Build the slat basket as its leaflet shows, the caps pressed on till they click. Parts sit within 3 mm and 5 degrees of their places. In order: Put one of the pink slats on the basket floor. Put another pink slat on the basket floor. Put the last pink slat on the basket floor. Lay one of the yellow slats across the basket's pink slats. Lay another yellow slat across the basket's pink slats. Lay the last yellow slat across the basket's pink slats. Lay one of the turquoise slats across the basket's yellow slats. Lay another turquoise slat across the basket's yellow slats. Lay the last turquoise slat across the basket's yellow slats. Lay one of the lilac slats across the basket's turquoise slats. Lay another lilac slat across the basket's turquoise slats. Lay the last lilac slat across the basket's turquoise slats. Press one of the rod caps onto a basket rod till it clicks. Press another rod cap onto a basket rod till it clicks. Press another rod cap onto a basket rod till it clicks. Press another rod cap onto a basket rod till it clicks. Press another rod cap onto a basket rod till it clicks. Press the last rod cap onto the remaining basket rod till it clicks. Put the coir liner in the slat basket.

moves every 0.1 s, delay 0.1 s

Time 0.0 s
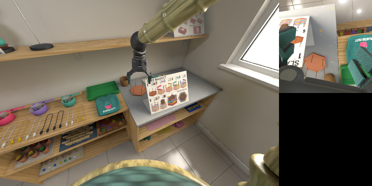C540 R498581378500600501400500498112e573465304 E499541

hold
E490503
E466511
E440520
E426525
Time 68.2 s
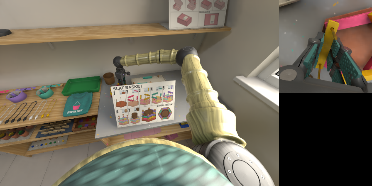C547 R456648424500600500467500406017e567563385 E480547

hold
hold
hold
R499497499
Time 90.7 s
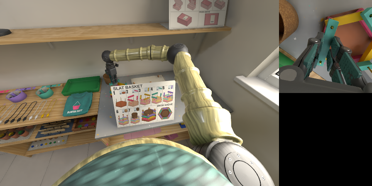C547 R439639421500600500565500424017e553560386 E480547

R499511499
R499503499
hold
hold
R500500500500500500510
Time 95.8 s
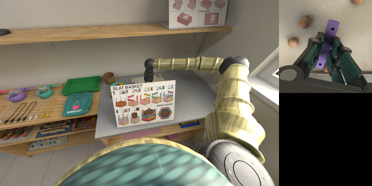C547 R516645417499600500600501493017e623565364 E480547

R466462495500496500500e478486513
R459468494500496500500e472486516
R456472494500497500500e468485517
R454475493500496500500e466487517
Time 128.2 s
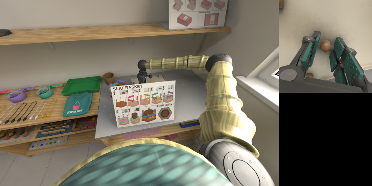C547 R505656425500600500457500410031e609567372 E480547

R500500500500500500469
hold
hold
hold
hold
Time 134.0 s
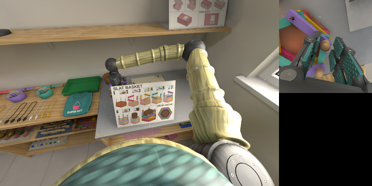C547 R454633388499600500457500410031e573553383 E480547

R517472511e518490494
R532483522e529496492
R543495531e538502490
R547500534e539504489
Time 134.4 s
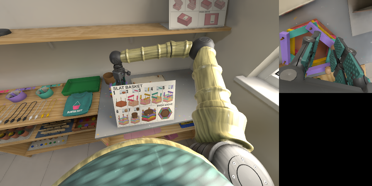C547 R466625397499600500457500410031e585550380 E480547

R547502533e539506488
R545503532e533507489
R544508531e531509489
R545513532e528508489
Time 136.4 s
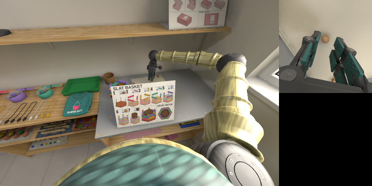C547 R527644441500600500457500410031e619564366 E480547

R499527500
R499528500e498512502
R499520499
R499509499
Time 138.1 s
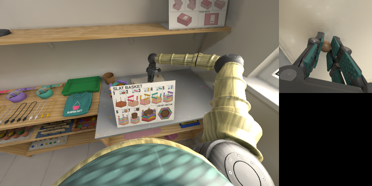C547 R524645439499600501457500410017e618563367 E480547

R463470475e488488506
R459475472e485490508
R457479470
R458479471
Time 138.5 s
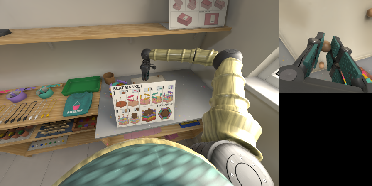C547 R507634428500600501457501410017e612558370 E480547

R457478471e480489509
R458479471e477491510
R457482471e475488510
R456484470e471489511
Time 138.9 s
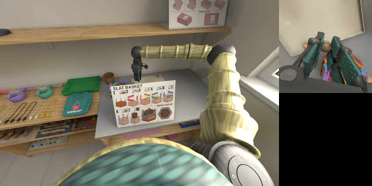C547 R489625415500600501457500410017e602553374 E480547

R457490470e470492511
R458495471e471493510
R466499478e476496508
R476501484e481498506
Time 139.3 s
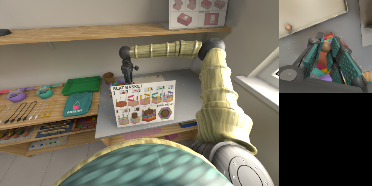C547 R472622403500600500457500410017e589550378 E480547

R488500491e491499503
hold
R500500500
hold
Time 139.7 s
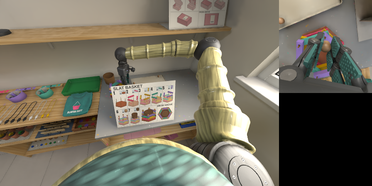C547 R469623401500600500457500410017e587550379 E480547

hold
hold
R500510500
R499519500
R499520500
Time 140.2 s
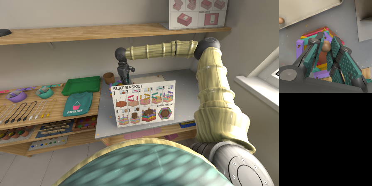C547 R469626401500600500457500410017e586551380 E480547

R499514500e501507501
R500510500e501508501
R500510500
R499510500
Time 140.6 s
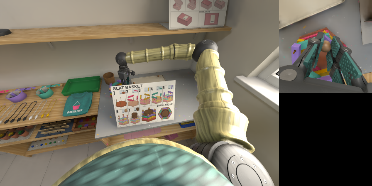C547 R469632401500600500457500410017e586554380 E480547

R499511499
R499510499
R499510500
R499510500
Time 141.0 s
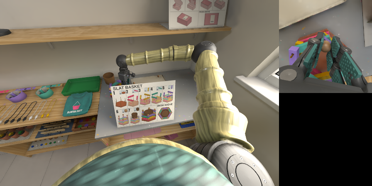C547 R469635402500600500457500410017e585554381 E480547

hold
hold
R498504500
R499498500e501502500
R499497500
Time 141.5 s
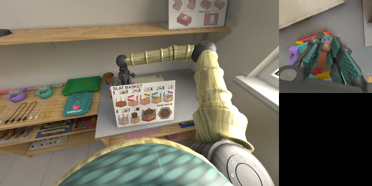C547 R469635401500600500457500410017e585554380 E480547

hold
hold
R499497499
hold
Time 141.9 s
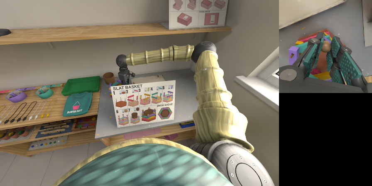C547 R469634401500600500457500410017e586555380 E480547

R499497500500500501511
hold
R500498500
hold
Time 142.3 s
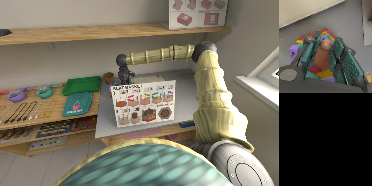C547 R469634401499600500457500410028e586555380 E480547

R501493501500499499500
R502480504
R505474514500496500503e505492497
R511482529500492500500e506499498
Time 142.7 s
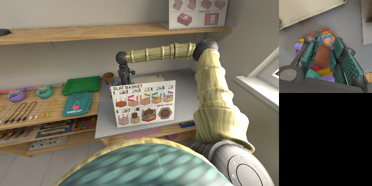C547 R470627404499600500460500408028e587552380 E480547

R517493542500490500500e508503498
R518500547500490500500e505504499
R517508544500489500500e501508501
R516517541500489500500e500513502
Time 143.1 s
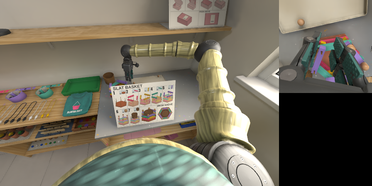C547 R477626423499600500474499403031e589554379 E480547

R514527536501489500500e498515503
R512534531501489500500e498518503
R509532523501489500500e497517503
R506525516501490500500e498514502
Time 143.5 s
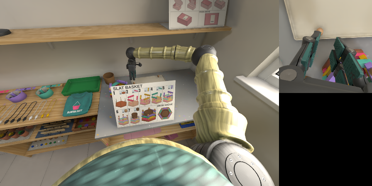C547 R483639436499600499490499400031e588561380 E480547

R503515509501492500500
hold
R500501500
hold
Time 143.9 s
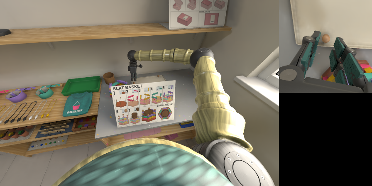C547 R484643439499600500498500400031e587563381 E480547

hold
R499512499
R499522499
R499525499
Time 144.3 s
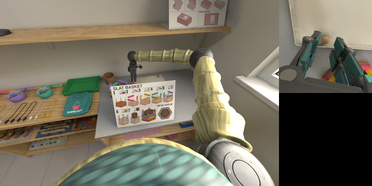C547 R484648439500600500497500400031e587565381 E480547

R500520500e499511501
R500512499
R500505499
hold
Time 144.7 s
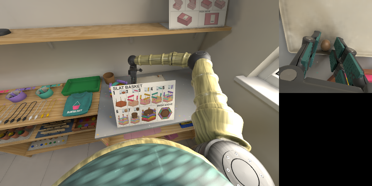C547 R484653439499600500497500400031e586567381 E480547

hold
R500499500500500500469
hold
hold
hold
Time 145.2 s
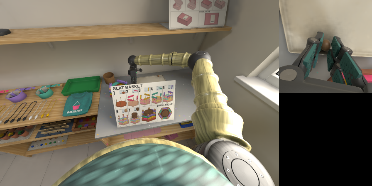C547 R484653439499600500497500400017e586567381 E480547

hold
hold
R499486498
R499470495e504486498
R499457486500503500500e509482496
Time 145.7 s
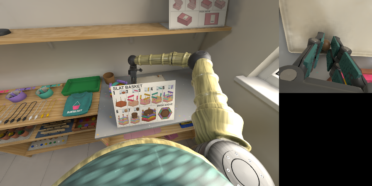C547 R483649438499600500497500400017e587564380 E480547

R498454477500506499500e510480495
R492456471500507499500e507478495
R485461468499507500500e501480497
R472471472499507500500e487484502
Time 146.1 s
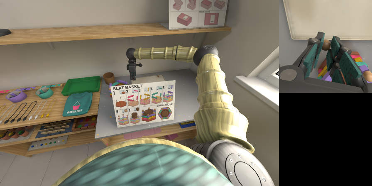C547 R481631428499600501489501401017e591556379 E480547

R462481479499507500500e473490507
R463493489499506499500
R472499496500506500500
R486500500
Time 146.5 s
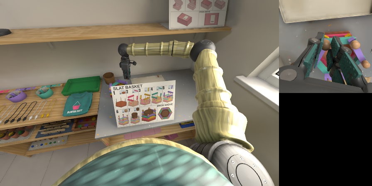C547 R468624421500600500480500402017e580552381 E480547

R496500500500502501500
hold
R500500500500500500500
R498501499
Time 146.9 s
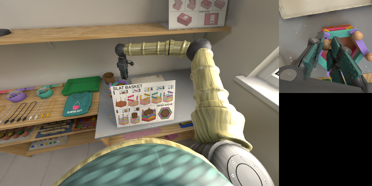C547 R465624421499600500477500403017e579552382 E480547

R499507499
R500514500
R500515500e499510502
R500512500
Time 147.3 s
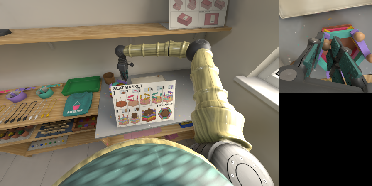C547 R465628421499600500477500403017e578554382 E480547

R500510499
R499511500
R499512500
R499510500
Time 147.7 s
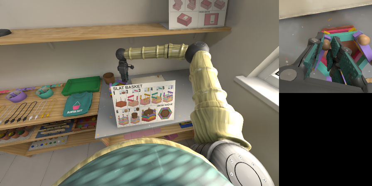C547 R465633421500600500477500403017e578556383 E480547

R499511500
hold
hold
R499504500
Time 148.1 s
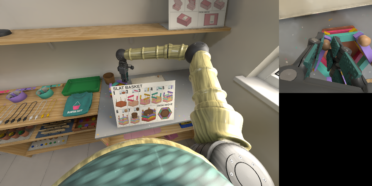C547 R465633421499600500477500403017e578556383 E480547

R499498500e501502500
R499497500
hold
hold
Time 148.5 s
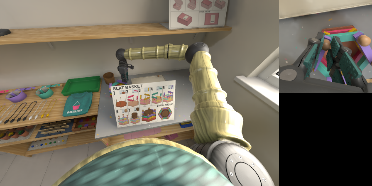C547 R465633421499600500477500403017e578556382 E480547

R499497500500500500511
hold
hold
R500497499
hold
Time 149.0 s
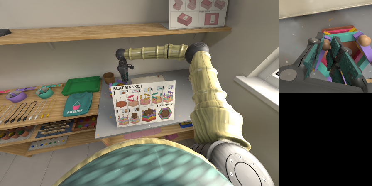C547 R465633421499600500477500403017e578556382 E480547

hold
hold
hold
R503494499500500500503
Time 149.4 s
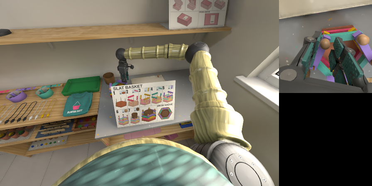C547 R465632421499600500477500403028e578556382 E480547

R508480496
R520477491
R536487485e538495488
R547500481e547504485
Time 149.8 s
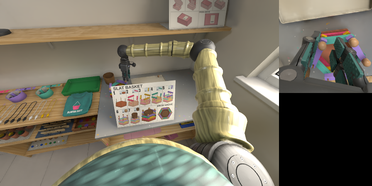C547 R474625418499600501477501403031e588552379 E480547

R549508481e548507483
R548514481e545508482
R547518480e545509480
R546520481e543511479
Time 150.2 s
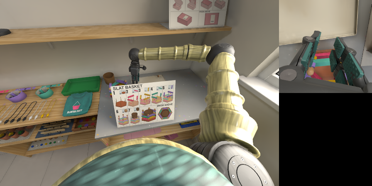C547 R495630409499600501477501403031e609555371 E480547

R545520482e541512478
R544520482e541512476
R543519482e538511475
R537517484e533511477
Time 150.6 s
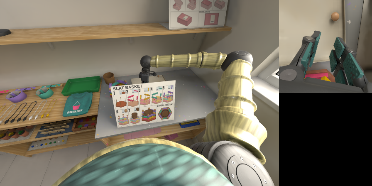C547 R514639402499600501477500403031e626561361 E480547

R528513488
R517508493
hold
hold
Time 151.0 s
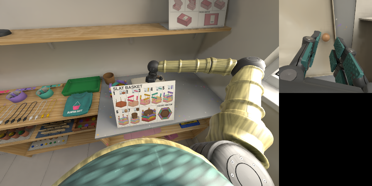C547 R523643398499600500477500403031e634564355 E480547

R499499499
hold
R500506500
R500517500
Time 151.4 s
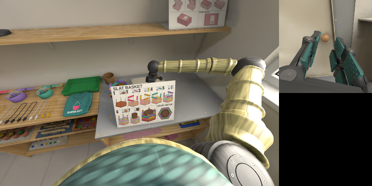C547 R523644398499600500477500403031e633564355 E480547

R501523500
R501522500
R500517499
R499509500e499506501
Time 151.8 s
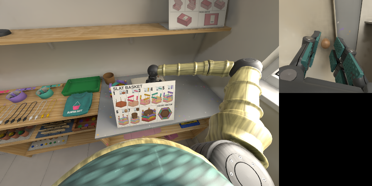C547 R523654398500600500477500403031e632566356 E480547

hold
hold
hold
R499500499500500500469
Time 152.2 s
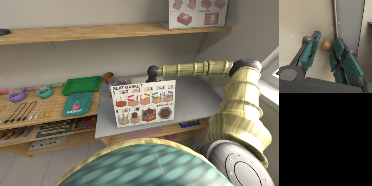C547 R523653399499600500477500403031e632566356 E480547

hold
hold
hold
hold
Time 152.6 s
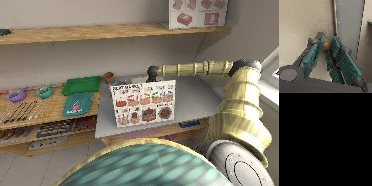C547 R523653398499600500477500403017e632566356 E480547

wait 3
R498485500
R494471501
R482462503e488486508
R469464505e476485517
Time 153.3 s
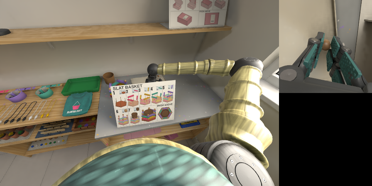C547 R521645399499600500477500403017e631562357 E480547

R458469508e465485524
R453474508e462486525
R451476509e458487525
R450477509e455488524
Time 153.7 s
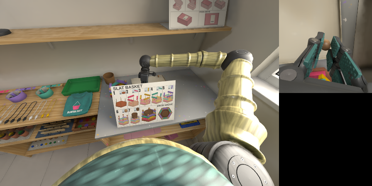C547 R503633402500600500477500403017e615556368 E480547

R449480509e455489522
R449483509e454489520
R448488509e451491519
R447493509e451494517
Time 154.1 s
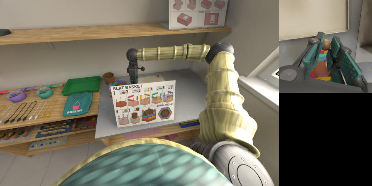C547 R481625406500600500477500403017e594552377 E480547

R447498509e449499516
R446500510e449500514
R446501510e447500512
R447501510e449500509
